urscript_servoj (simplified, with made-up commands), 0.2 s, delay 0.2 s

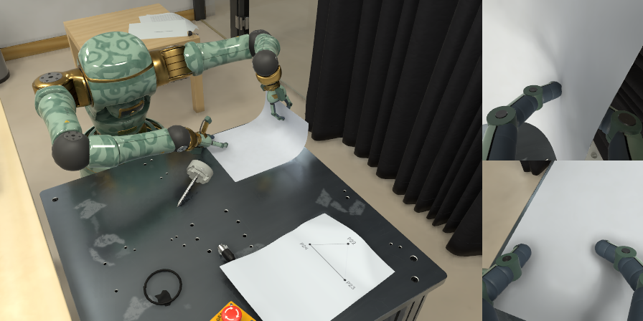R joints 113 10 -104 108 117 -21 55, 329 194 8, -29 80 -52, 94 34 0, 40, tips 0 -25 96, 0 25 97. L joints -37 92 75 122 80 -103 -61, 392 370 67, 18 28 -94, -1 96 28, 0, tips 0 6 96, 0 -5 96. Torso joints 18. Camera 1238 -247 761, -67 38 -63, 50 87 0
right: servoj([1.9787, 0.1738, -1.8138, 1.8794, 2.0399, -0.3704, 0.9681])
right: rq_move(133)
right: set_thumb([0.000, -0.025, 0.096])
right: set_index([0.000, 0.025, 0.097])
left: servoj([-0.6433, 1.6008, 1.3060, 2.1337, 1.3881, -1.7994, -1.0568])
left: rq_move(255)
left: set_thumb([0.000, 0.006, 0.096])
left: set_index([0.000, -0.005, 0.096])
set_torso([0.018])

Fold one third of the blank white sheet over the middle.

right: servoj([1.9791, 0.1691, -1.8240, 1.8755, 2.0317, -0.3683, 0.9680])
right: set_thumb([0.000, -0.023, 0.096])
right: set_index([0.000, 0.028, 0.097])
left: servoj([-0.6903, 1.8038, 1.2161, 2.3121, 1.2188, -1.9431, -0.7668])
left: rq_move(254)
left: set_thumb([0.000, 0.004, 0.095])
left: set_index([0.000, -0.003, 0.095])
